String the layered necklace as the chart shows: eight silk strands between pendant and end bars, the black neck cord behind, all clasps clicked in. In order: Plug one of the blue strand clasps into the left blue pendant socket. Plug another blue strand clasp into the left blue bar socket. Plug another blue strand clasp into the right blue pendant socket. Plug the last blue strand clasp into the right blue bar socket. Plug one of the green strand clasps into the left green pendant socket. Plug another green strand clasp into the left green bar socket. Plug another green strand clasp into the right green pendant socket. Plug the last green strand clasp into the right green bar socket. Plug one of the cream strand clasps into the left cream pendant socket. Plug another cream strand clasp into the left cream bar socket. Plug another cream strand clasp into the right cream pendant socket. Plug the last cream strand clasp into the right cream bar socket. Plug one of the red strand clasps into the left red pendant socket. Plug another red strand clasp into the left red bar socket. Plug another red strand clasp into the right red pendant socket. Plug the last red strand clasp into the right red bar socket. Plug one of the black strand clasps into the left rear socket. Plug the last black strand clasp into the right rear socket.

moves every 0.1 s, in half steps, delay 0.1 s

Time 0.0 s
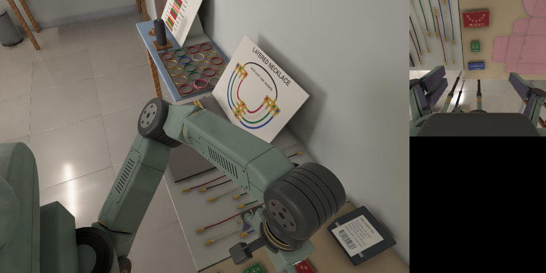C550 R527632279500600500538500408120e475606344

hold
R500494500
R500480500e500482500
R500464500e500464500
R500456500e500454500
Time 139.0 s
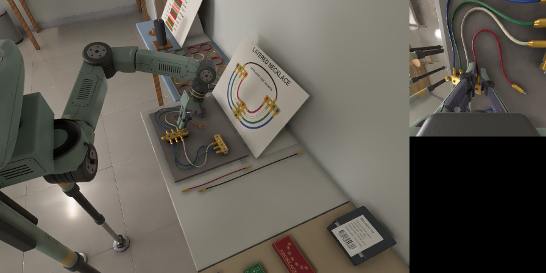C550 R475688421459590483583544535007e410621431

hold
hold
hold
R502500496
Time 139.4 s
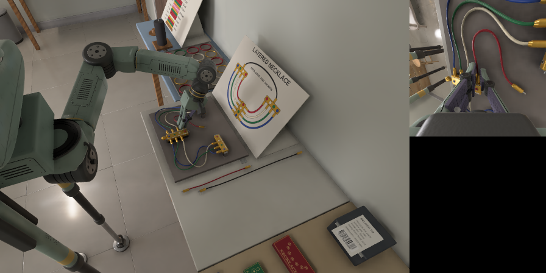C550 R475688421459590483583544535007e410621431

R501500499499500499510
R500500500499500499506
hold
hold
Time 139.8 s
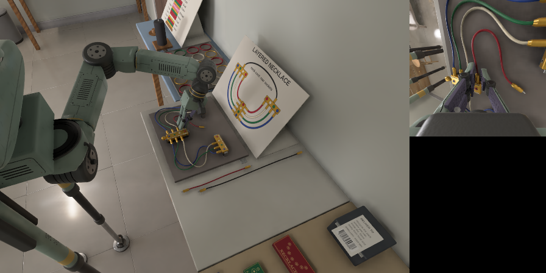C550 R475688421460590483583544534014e410621431

R503498500
R508486503
R515474505500498500500
R521474505503482494500
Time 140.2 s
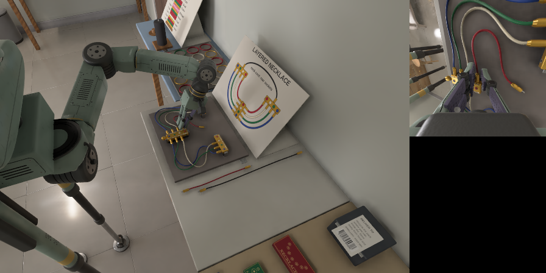C550 R476686421460590483583544534013e411620431

R524486505507466487504
R525494504512448481500
R525498501516438479507
R524500502519434482500
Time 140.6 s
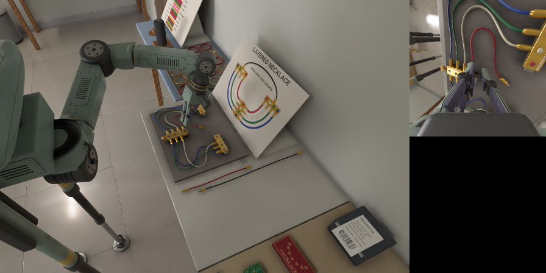C550 R481683422474594479574533559014e406618430

R524502502522432482509
R525502504523432484500e466484493
R524500502526432487509e476492495
R524500502526434492500e489500500
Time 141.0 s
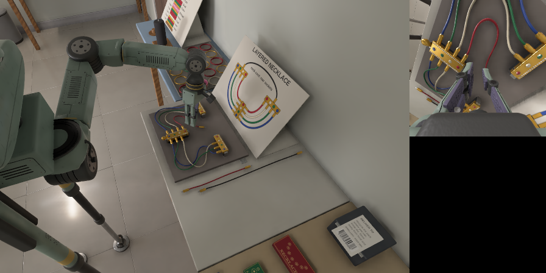C550 R486684422494599487540515590025e399615429

R521500502524440494500e500500500
R514500503516462496500e504502502
R504502502506484497500
hold
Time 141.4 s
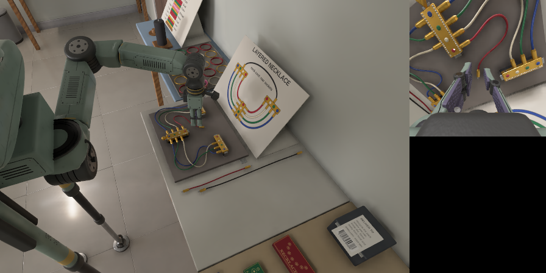C550 R490684423500600500507500600025e400615429

R500500500500500500500
R501502499
R504514499500504500500
R506528500500508500500
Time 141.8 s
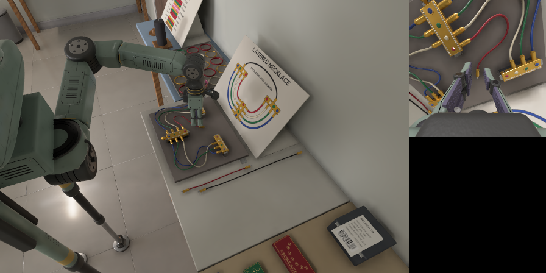C550 R490684423500600500506500600025e400615429

R506534500500508500500
R503532500
R500524500
R500516500
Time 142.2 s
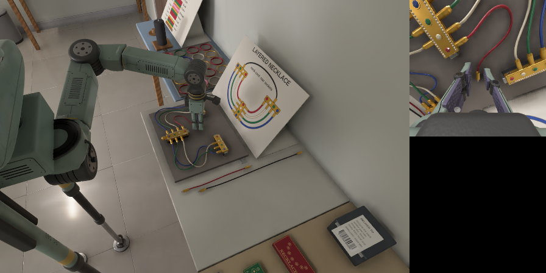C550 R491691423500600500510500599025e401618430

R500508500
hold
R500502500500500500490
R500502500500500500475
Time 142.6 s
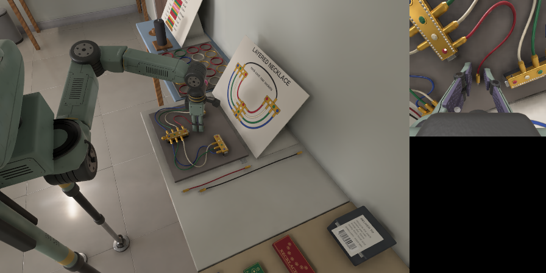C550 R491692423500600500510500599024e401619430

hold
hold
hold
hold
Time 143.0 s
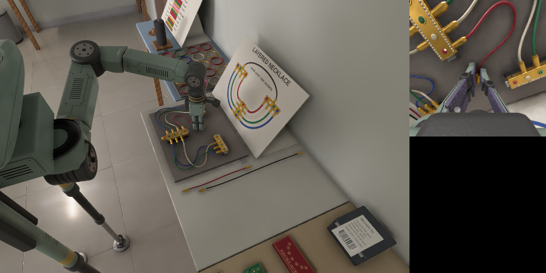C550 R491692423500600500510500599008e401619430

hold
hold
hold
hold
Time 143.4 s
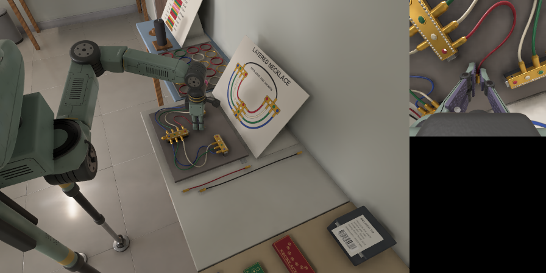C550 R491692423500600500510500599007e401619430

R496478501504496502500
R490456504511488500500
R471442511525472501500e479472490
R454446519540456501500e475488494
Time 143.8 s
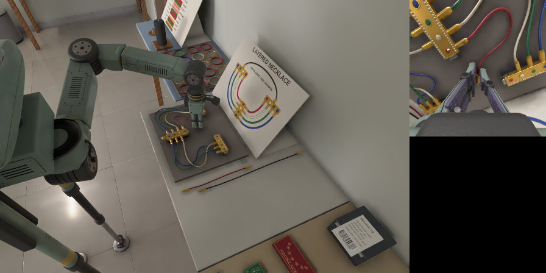C550 R489686423500600506504494600007e399614429

R447472528545450504500e485482493
R450504534544452508500e506490497
R478530535535462511500e538516508
R510540531525472509500e561526512
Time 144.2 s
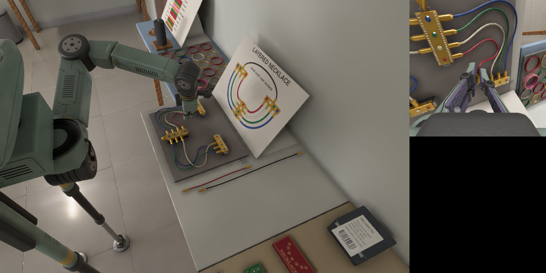C550 R479683429490594534473465590007e399614429

R529532525514484506500
R529518516
R517506506
R507504502
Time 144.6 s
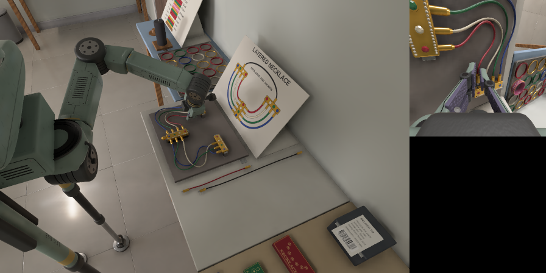C550 R484688434483590540466457583007e408617430

hold
R500500500
hold
R501500501
R506500503501500501500
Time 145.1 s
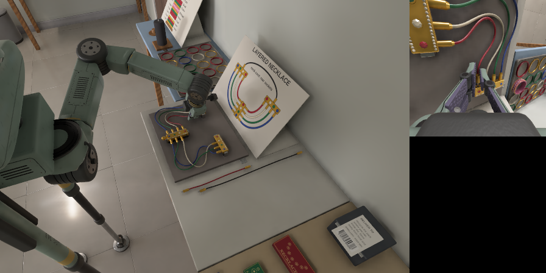C550 R484688434484590540466457583007e408617430

R508500503
R511500503
R511500503
R513500505
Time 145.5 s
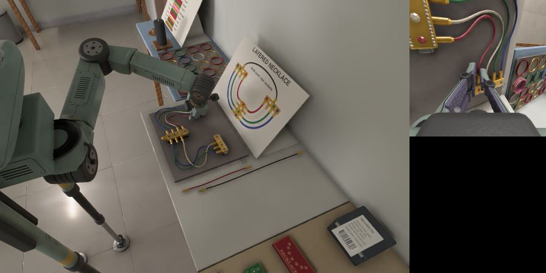C550 R486688434482590540466456583007e410617430

R514500506
R515500508
R514500506
hold
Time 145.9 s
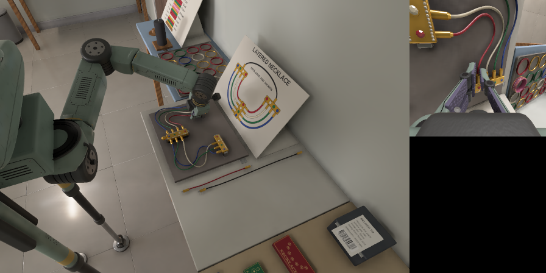C550 R487688435482590540466456583007e411617430

hold
R504500502
R503500500502500496510
R500500500500500497506
hold
